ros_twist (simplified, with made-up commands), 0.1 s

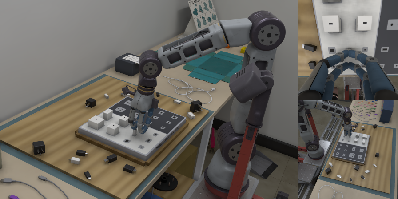R 634 172 86, 5 0 -100, 0 -100 0, 0, tips 19 -4 144, 18 5 145, -18 5 146, -18 -5 146. Base. Camera 109 1213 789, 39 -81 -45, -87 -48 11

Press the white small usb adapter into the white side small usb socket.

twist: {linear: {x: 0.000, y: 0.000, z: 0.030}, angular: {x: 0.00, y: 0.00, z: 0.00}}
gripper: {position: 0.000}
thumb: {thumb_x: 0.000, thumb_y: 0.000, thumb_z: 0.000}
index: {index_x: 0.000, index_y: 0.000, index_z: 0.000}
middle: {middle_x: 0.000, middle_y: 0.000, middle_z: 0.000}
ring: {ring_x: 0.000, ring_y: 0.000, ring_z: 0.000}
cmd_vel: {linear: {x: 0.000, y: 0.000}, angular: {z: 0.00}}
